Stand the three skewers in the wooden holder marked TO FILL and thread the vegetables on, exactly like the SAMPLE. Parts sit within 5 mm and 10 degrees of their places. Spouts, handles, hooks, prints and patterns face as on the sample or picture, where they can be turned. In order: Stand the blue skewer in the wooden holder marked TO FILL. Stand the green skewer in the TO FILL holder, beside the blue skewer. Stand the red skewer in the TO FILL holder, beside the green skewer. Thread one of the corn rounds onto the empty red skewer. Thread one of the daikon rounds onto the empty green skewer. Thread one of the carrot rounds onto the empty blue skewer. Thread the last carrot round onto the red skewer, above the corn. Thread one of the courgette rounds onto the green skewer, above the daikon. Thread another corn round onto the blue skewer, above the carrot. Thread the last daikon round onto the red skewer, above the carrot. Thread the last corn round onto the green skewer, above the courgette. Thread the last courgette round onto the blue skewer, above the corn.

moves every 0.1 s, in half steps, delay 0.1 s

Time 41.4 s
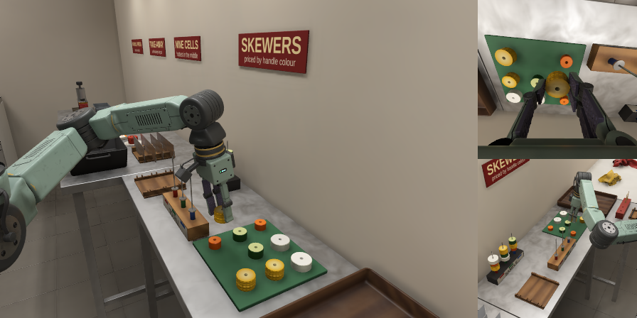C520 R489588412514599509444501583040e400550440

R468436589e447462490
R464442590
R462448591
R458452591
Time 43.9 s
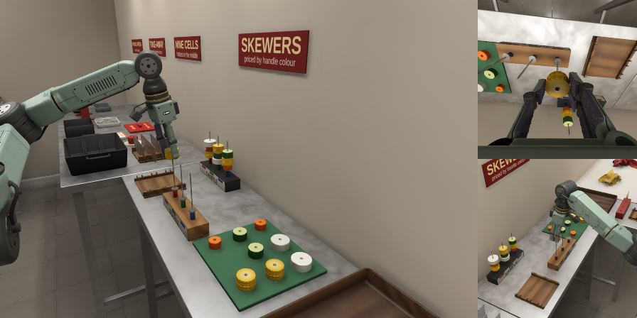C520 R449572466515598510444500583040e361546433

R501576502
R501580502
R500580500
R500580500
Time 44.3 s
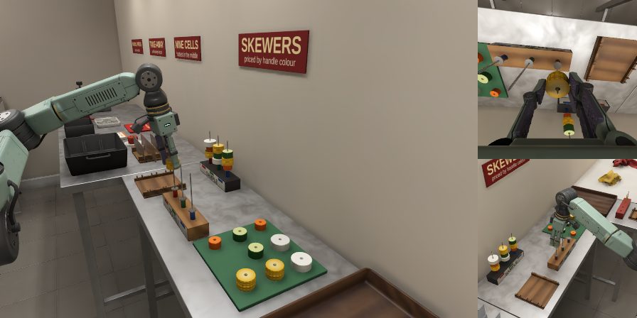C520 R450581466515598510444500583040e359551434

R500582500
R500580500
R500570500
R500556500
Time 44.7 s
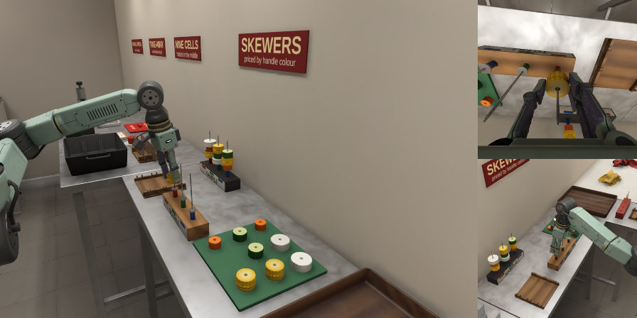C520 R450594466515598511444500583040e357558434

R500542500
R500530500
R500514500
R500502500
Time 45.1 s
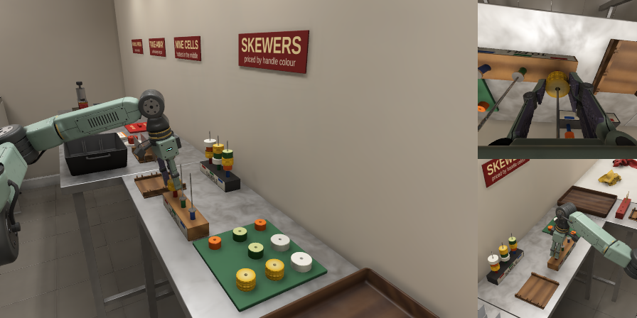C520 R450597466515598510444500583040e357560434

R500500500
hold
hold
hold
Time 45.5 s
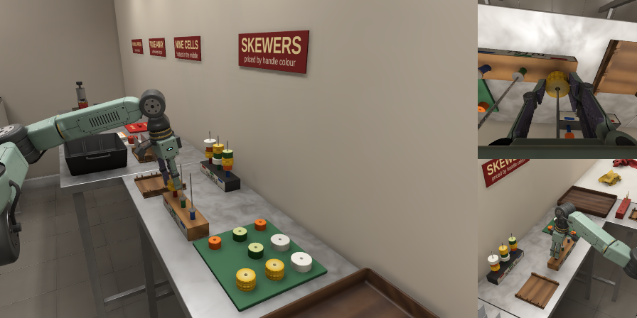C520 R449597466514598510444500583040e357559434

R500500500500500500520
hold
hold
hold
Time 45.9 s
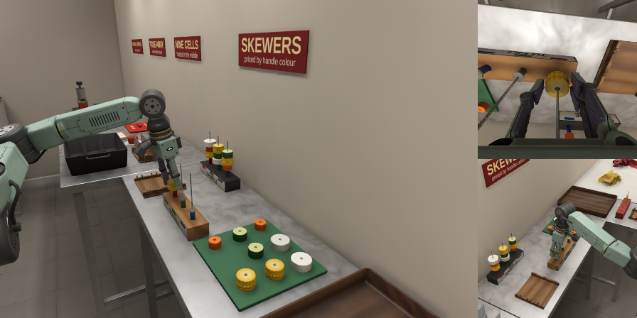C520 R449597466514599510444500583052e357559434

hold
hold
R501492502
R504480502
R511460505
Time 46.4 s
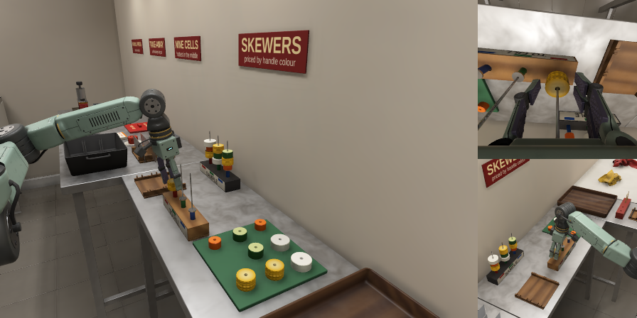C520 R450596466514599510444500583060e357559434

R518434509
R534418508
R553412503
R572428492
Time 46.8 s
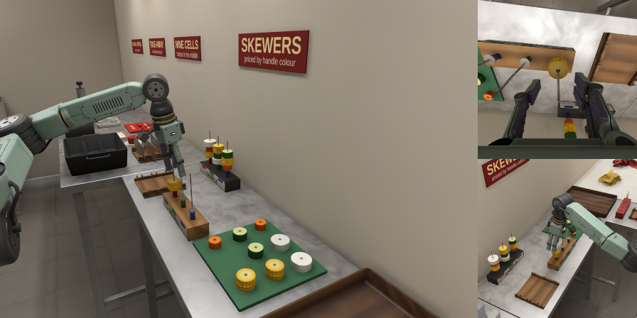C520 R455582468514599509444500583060e367549436

R587452475
R597478458
R597500447
R591514438
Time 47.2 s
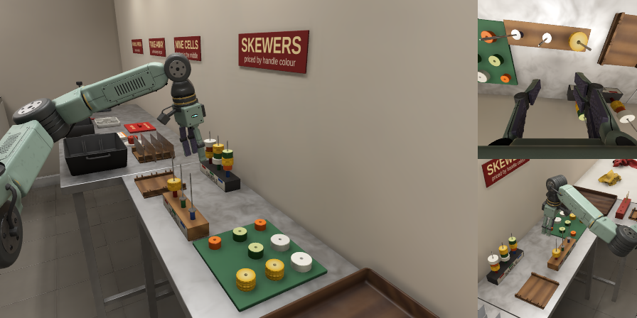C520 R471573463514599509444500583060e380544438

R589522432
R586528430
R582532428
R579536427
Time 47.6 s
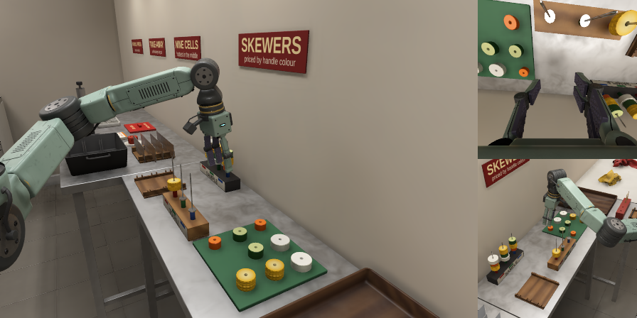C520 R489577450514599510444500583060e394543439

R578540426
R575542425
R572544425
R572548425
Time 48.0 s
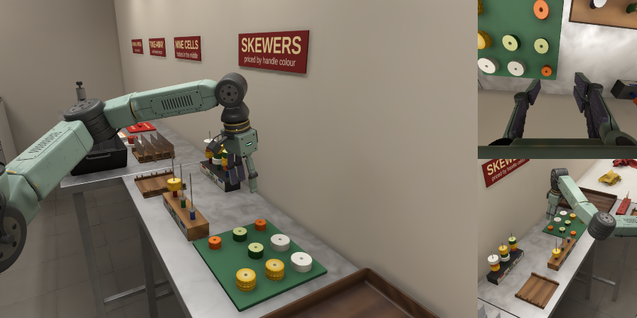C520 R505585434514599510444500583060e409544438

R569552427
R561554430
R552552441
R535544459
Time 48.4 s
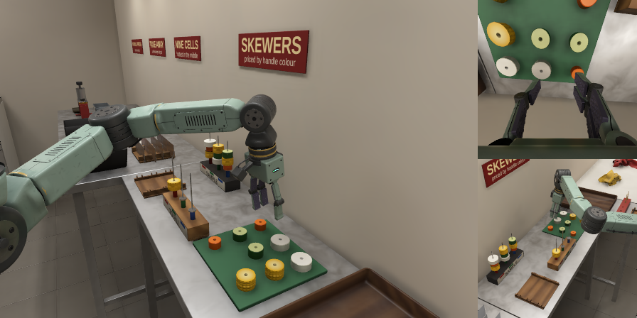C520 R520596419514599510444500583060e424547435

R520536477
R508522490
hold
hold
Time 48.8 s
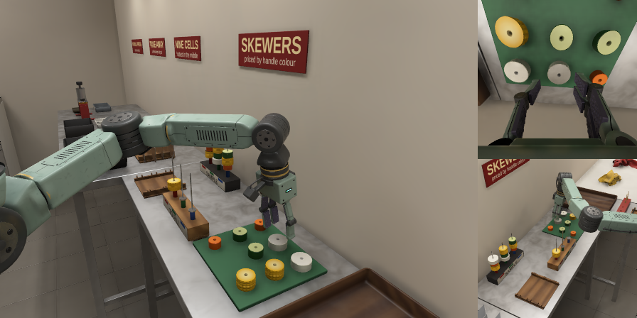C520 R525603413514599510444500583060e430551433

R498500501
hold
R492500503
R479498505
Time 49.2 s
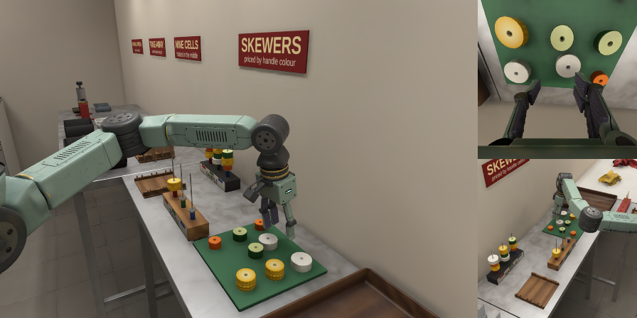C520 R525603413514599509444500583060e430551433

R467498505
R463500506
R472502505
R485502503
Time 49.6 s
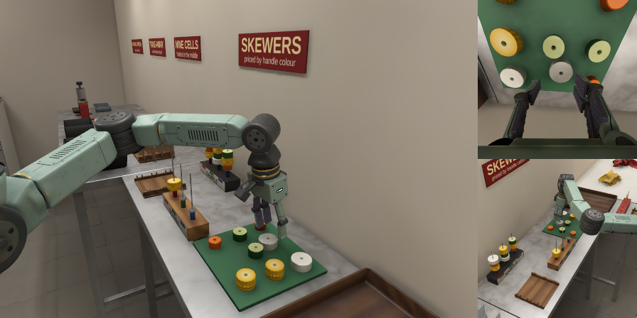C520 R518603414514598510444500583060e423550436

hold
R500500500
hold
R500502500
R500508500
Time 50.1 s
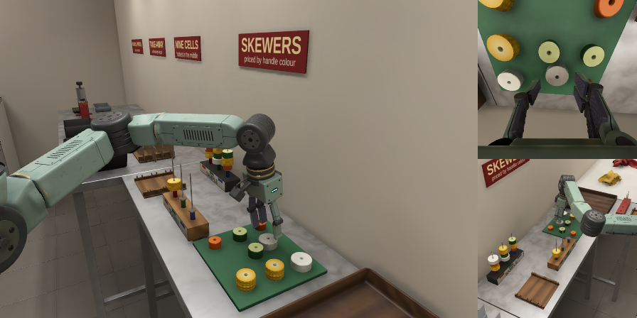C520 R517603414514599509444500583060e423550436

R500516500
R500528500
R500532500
R500532500
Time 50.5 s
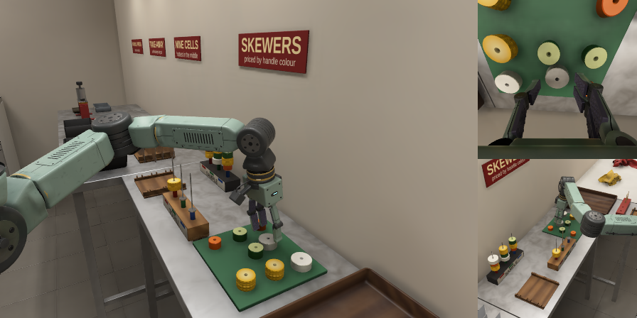C520 R517608414514599510444500583060e423553436

R500524500
R500514500
R500508500
hold
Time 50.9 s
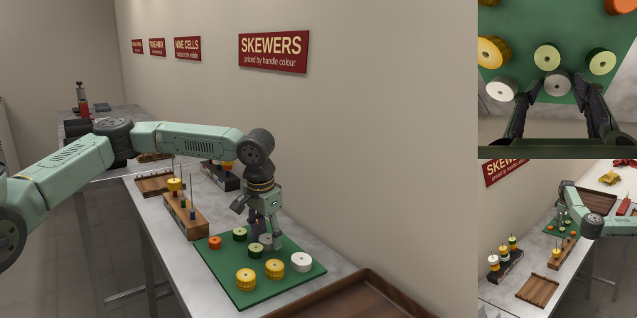C520 R517612414514599509444500583060e423554437

hold
hold
R500500500500500500482
hold
hold
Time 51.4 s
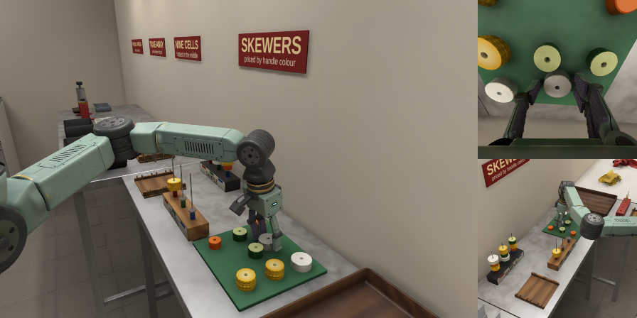C520 R517612414514599509444500583059e423555437

hold
hold
hold
hold
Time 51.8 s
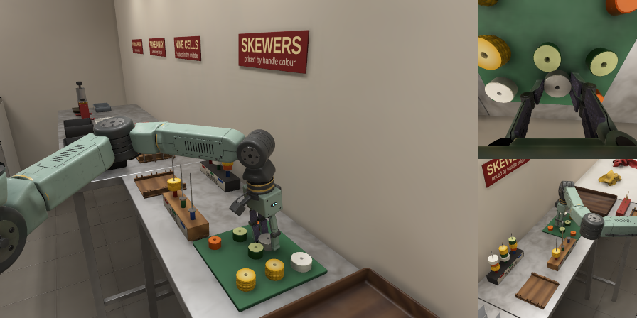C520 R517612414514599509444500583046e423555437

R500500500500500500494
R500494500
R498484501
R494466506
R485448513
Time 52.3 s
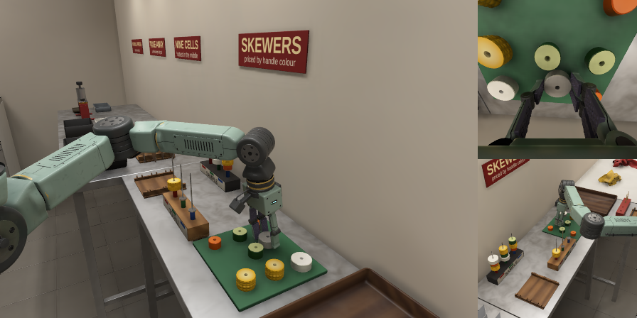C520 R517610414514599509444500583046e423554437

R474430522
R459422532
R446420541
R438424547
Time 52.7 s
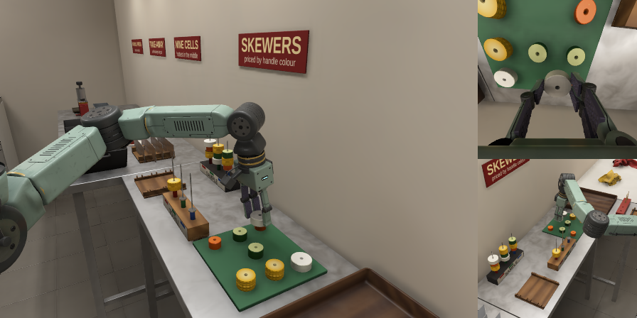C520 R511596420515598510444500583046e417548437

R434432549
R430438554
R428444554
R425446553
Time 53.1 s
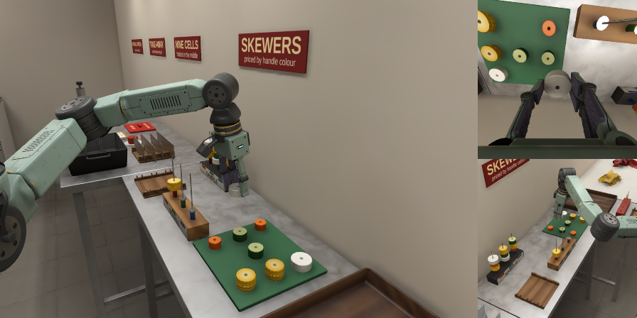C520 R497582430515598509444500583046e402542438

R422450553
R419454552
R415460553501500502500
R413466549
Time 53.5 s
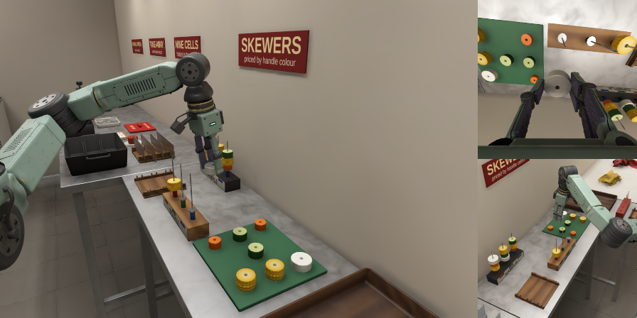C520 R480571441515598509444500583046e387540437

R415476543
R423488533
R437498521
R457506507
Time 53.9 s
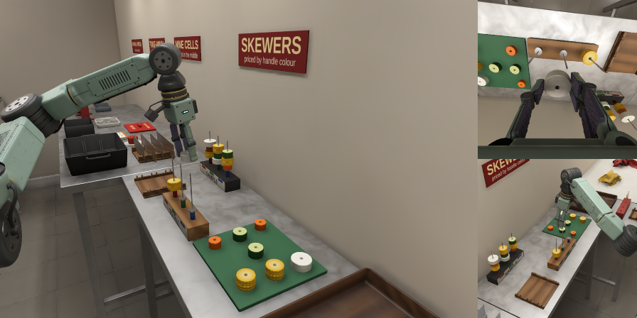C520 R463567449515598510444500583046e373541435

R477508501
hold
hold
hold
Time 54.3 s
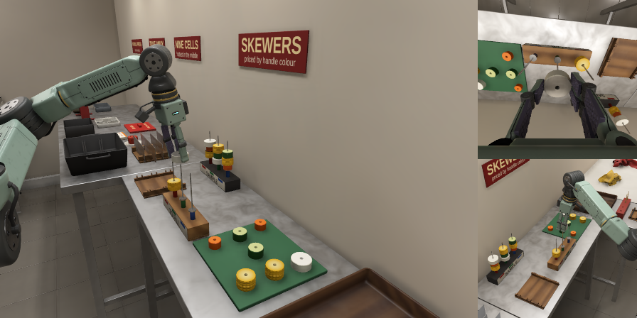C520 R459568450514598510444500583046e367543434

R500504500
R500508500
R500516500
R500520500
R498524501
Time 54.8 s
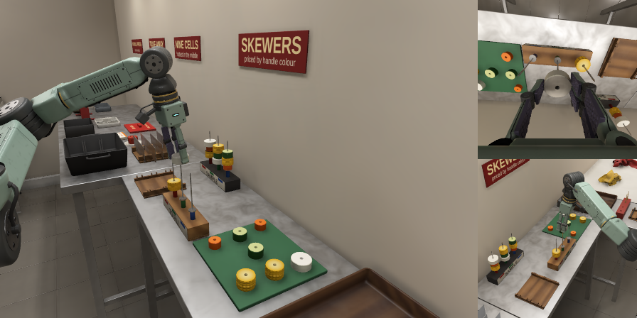C520 R459570450514598510444500583046e367544434

R500530500
R500548500
R500570500
R500580500
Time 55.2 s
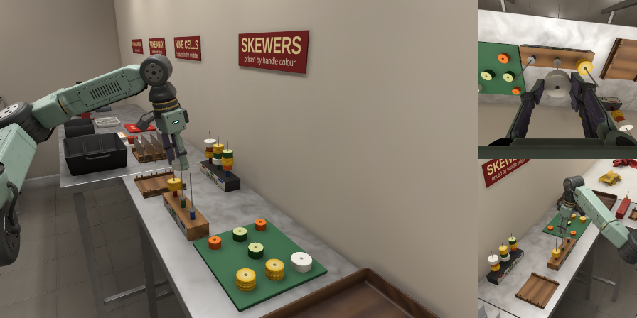C520 R459575450515598510444500583046e366547435

R500580500
R500582500
R500578500
R500564500
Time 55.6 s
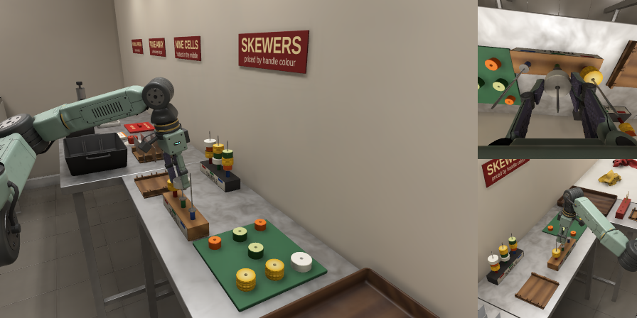C520 R458591450515598510444500583046e363556436

R500546500
R500528500
hold
R500506500
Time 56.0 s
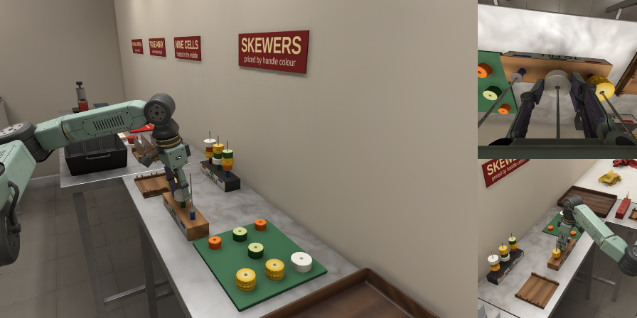C520 R458597450515598510444500583046e362559436

R500500500
hold
hold
R500500500500500500512
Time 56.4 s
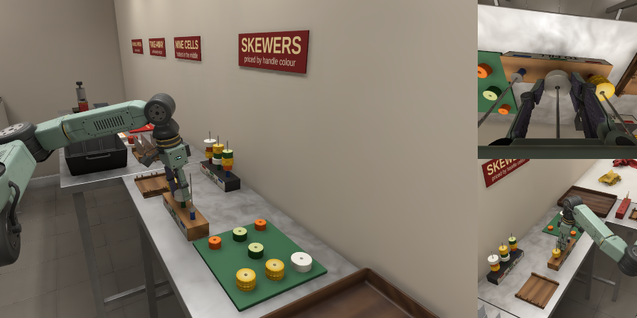C520 R458597450514598510444500583046e362558436

hold
hold
hold
R501498502
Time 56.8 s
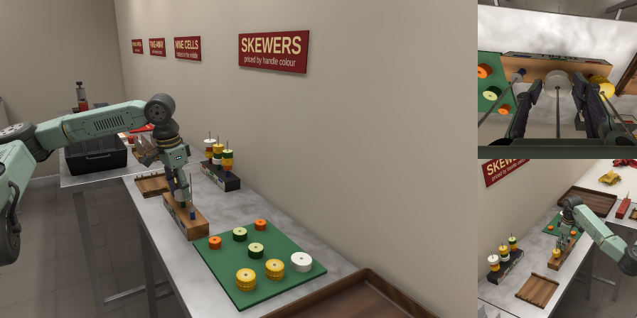C520 R458597450514598510444500583058e362558436

R504490502
R508476504
R518458509
R532442512
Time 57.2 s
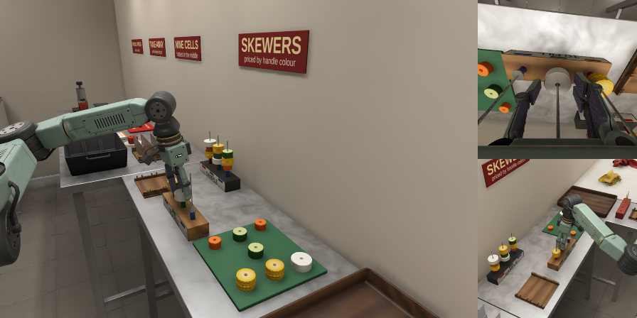C520 R459595450514598510444500583058e363557436

R553438507
R573446497
R580472472
R579496449
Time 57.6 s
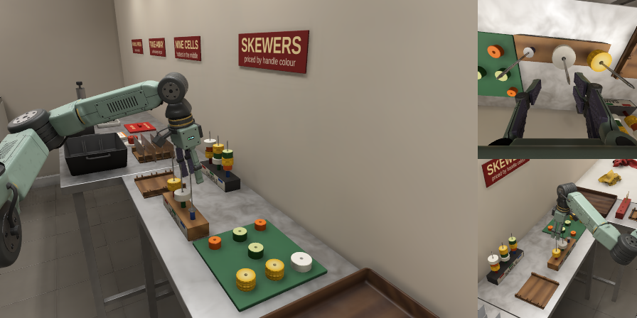C520 R472583451514599510444500583058e379548439

R568518433
R554532423
R541540414
R529544415
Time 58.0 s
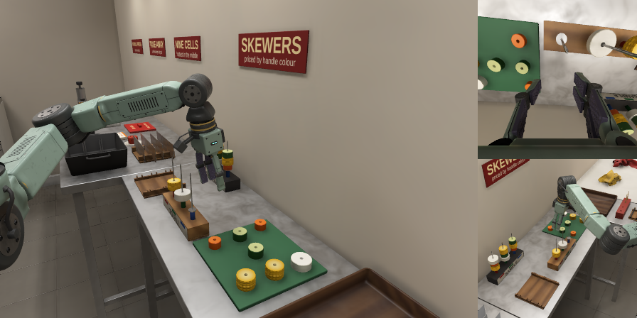C520 R484586438514599510444499583058e388547440

R517550414
R506554416
R491550433
R481542447
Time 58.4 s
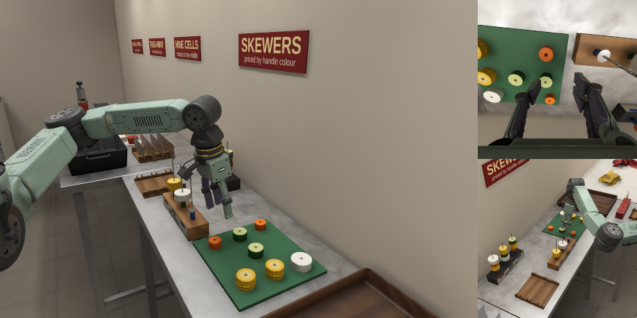C520 R488596421514598510444499583058e394550440

R480532467
R485520481
R491510494
hold
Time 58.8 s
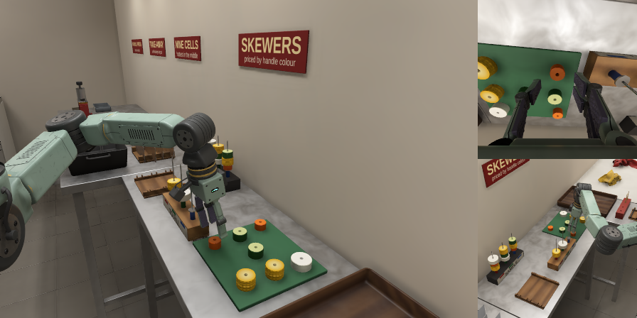C520 R484603413514598510444500583058e392552441

hold
hold
R500506500500500500486
R500512500
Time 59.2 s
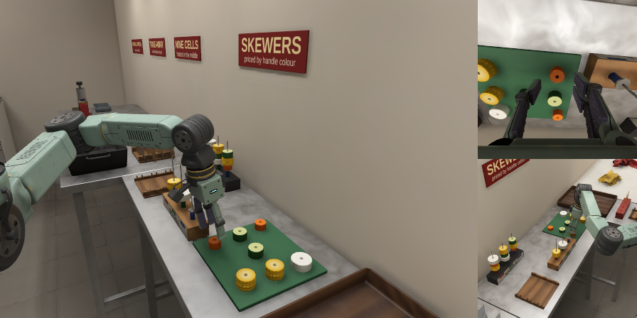C520 R484603413514598510444500583058e392552441

R500522500
R501530502
R500532500
R500528500
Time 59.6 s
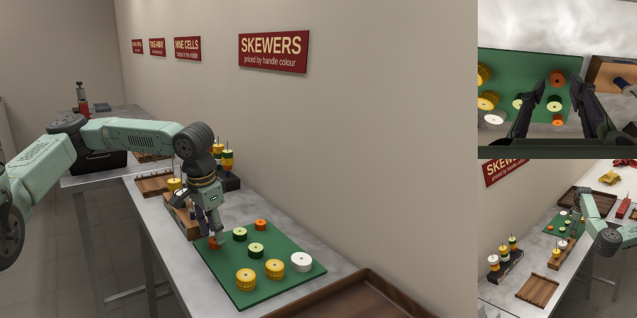C520 R484608413514598510444500583044e392554441

R500518500
R500512500
hold
hold
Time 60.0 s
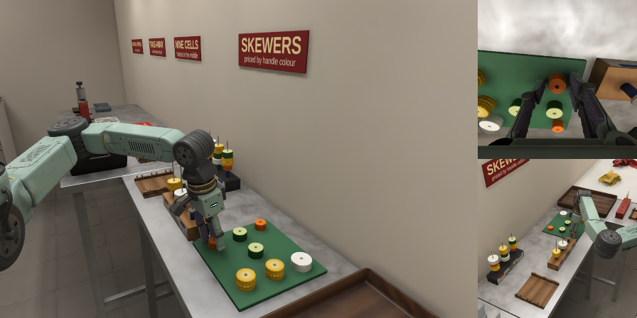C520 R484612413514598510444500583044e392556442

hold
R500500500500500500480
hold
hold
hold
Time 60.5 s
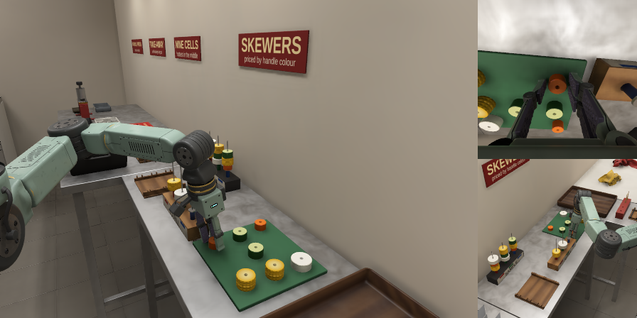C520 R484612413514598510444500583037e392556442

hold
hold
R500500500500500500492
hold
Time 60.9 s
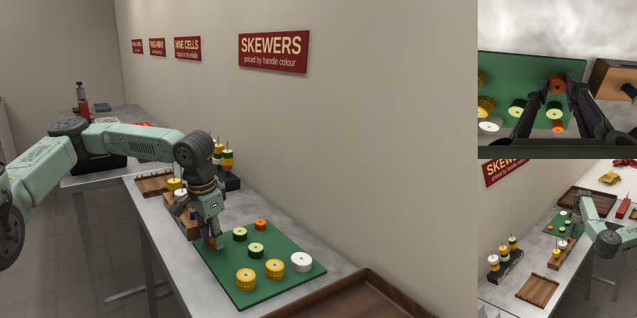C520 R484612413514598510444500583030e392556442

R500492500
R498482501
R498462504
R494436506
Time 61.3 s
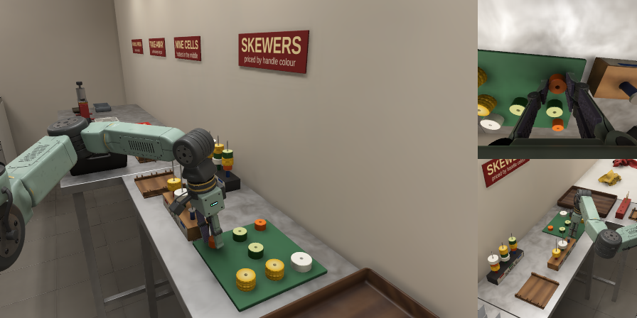C520 R484610413514598510444500583030e392554441

R490414514
R483398521
R477394527
R475394534
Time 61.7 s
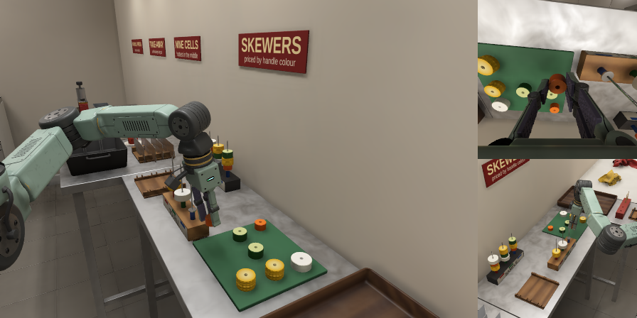C520 R482594415515598510444500583030e389548440

R469398540
R464402546
R460420551
R456448556
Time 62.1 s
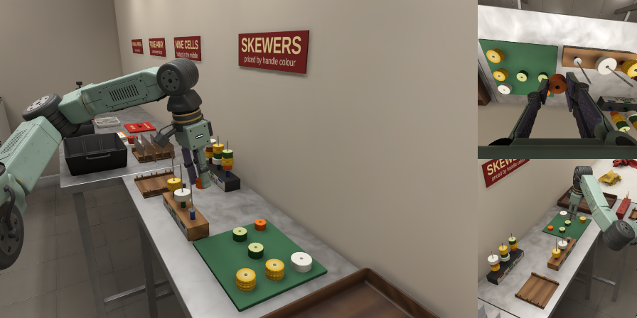C520 R475572423515598510444500583030e383541437

R463480549
R478508532e473504496
R490518514e482496495
hold
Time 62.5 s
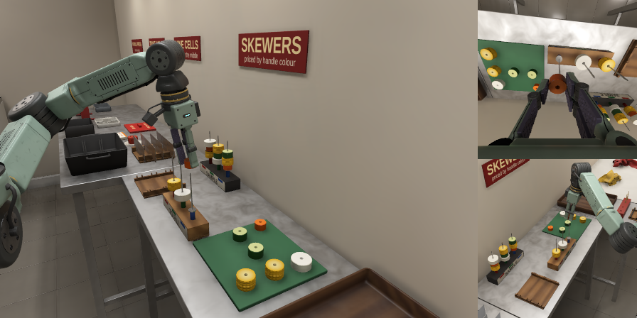C520 R468566433515598509444500583030e376540436

hold
hold
R500504500
R500510500
